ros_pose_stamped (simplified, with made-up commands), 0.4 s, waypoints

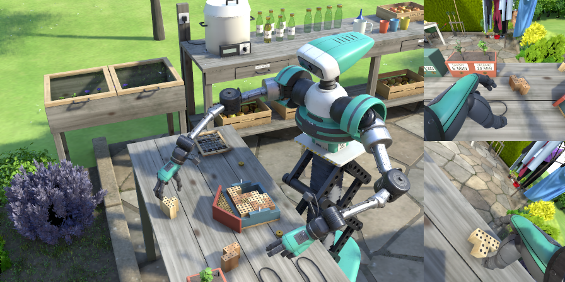R 725 -187 102, 0 -1 -100, 100 1 0, 74, tips 15 2 125, 24 91 126, 7 91 125, -10 40 66, -21 40 59. L 605 351 147, 1 -58 -81, -100 -1 -1, 73, tips 15 -2 124, 24 -90 125, 6 -91 125, -10 -40 66, -21 -39 60. Base. Camera 1414 1174 1263, -48 -71 -52, -82 57 -4
right_pose: {position: {x: 0.7251, y: -0.1872, z: 0.1016}, orientation: {x: 0.703, y: 0.711, z: -0.003, w: 0.001}}
right_gripper: {position: 0.0742}
right_thumb: {thumb_x: 0.0153, thumb_y: 0.0022, thumb_z: 0.1246}
right_index: {index_x: 0.0240, index_y: 0.0914, index_z: 0.1256}
right_middle: {middle_x: 0.0068, middle_y: 0.0913, middle_z: 0.1254}
right_ring: {ring_x: -0.0097, ring_y: 0.0403, ring_z: 0.0658}
right_little: {little_x: -0.0211, little_y: 0.0396, little_z: 0.0594}
left_pose: {position: {x: 0.6046, y: 0.3509, z: 0.1470}, orientation: {x: 0.677, y: -0.670, z: 0.218, w: 0.212}}
left_gripper: {position: 0.0734}
left_thumb: {thumb_x: 0.0153, thumb_y: -0.0022, thumb_z: 0.1243}
left_index: {index_x: 0.0239, index_y: -0.0904, index_z: 0.1254}
left_middle: {middle_x: 0.0065, middle_y: -0.0907, middle_z: 0.1255}
left_ring: {ring_x: -0.0098, ring_y: -0.0402, ring_z: 0.0662}
left_little: {little_x: -0.0215, little_y: -0.0389, little_z: 0.0596}
base: {forward: 0.0000, left: 0.0000, turn_left: 0.000}

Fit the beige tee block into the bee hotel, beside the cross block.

right_pose: {position: {x: 0.7282, y: -0.1889, z: 0.0616}, orientation: {x: 0.706, y: 0.708, z: -0.003, w: 0.001}}
right_gripper: {position: 0.0741}
right_thumb: {thumb_x: 0.0153, thumb_y: 0.0017, thumb_z: 0.1247}
right_index: {index_x: 0.0239, index_y: 0.0916, index_z: 0.1255}
right_middle: {middle_x: 0.0068, middle_y: 0.0907, middle_z: 0.1254}
right_ring: {ring_x: -0.0098, ring_y: 0.0404, ring_z: 0.0652}
right_little: {little_x: -0.0208, little_y: 0.0396, little_z: 0.0595}
left_pose: {position: {x: 0.6048, y: 0.3507, z: 0.1468}, orientation: {x: 0.677, y: -0.670, z: 0.218, w: 0.212}}
left_gripper: {position: 0.0737}
left_thumb: {thumb_x: 0.0155, thumb_y: -0.0024, thumb_z: 0.1243}
left_index: {index_x: 0.0238, index_y: -0.0906, index_z: 0.1254}
left_middle: {middle_x: 0.0064, middle_y: -0.0904, middle_z: 0.1255}
left_ring: {ring_x: -0.0098, ring_y: -0.0399, ring_z: 0.0656}
left_little: {little_x: -0.0213, little_y: -0.0388, little_z: 0.0596}
base: {forward: 0.0000, left: 0.0001, turn_left: 0.000}
